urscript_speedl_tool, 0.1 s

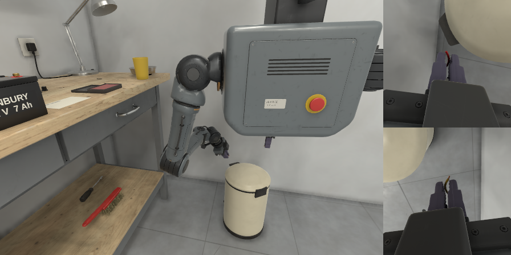R 436 563 1045, -1 100 6, 24 -6 97, 9. L 188 610 1019, 43 82 37, -27 51 -82, 9. Base. Camera 1052, -1 39 92, 100 3 0

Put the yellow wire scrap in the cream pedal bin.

speedl(in_tool([0.000, 0.000, 0.000, 0.00, 0.00, 0.00]), a=5) # right
rq_move(234) # right
speedl(in_tool([-0.100, -0.023, 0.074, 0.22, 0.31, 0.59]), a=5) # left
rq_move(234) # left
set_base([0.000, 0.000, 0.00])
